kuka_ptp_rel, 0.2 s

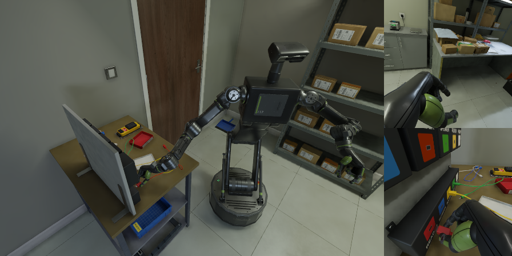R joints 19 44 0 65 -11 -76 130, 448 -711 58, 48 -41 -77, -62 -79 3, 5, tips 17 32 125, 16 58 126, 7 45 62, -10 44 56, -22 42 50. L joints 22 61 -22 135 25 -78 115, 484 271 241, 55 -45 -70, -63 -77 0, 19, tips 15 -23 124, 15 -71 125, 7 -44 74, -10 -40 66, -22 -39 59. Torso joints 458. Base. Camera 1060 -420 909, -80 -3 -60, -5 100 3

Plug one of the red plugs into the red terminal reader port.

R: PTP_REL {A1 0.60, A2 0.01, A3 -0.15, A4 -0.64, A5 0.29, A6 -0.05, A7 -0.59}
R: GRIP(0.0)
L: GRIP(19.0)
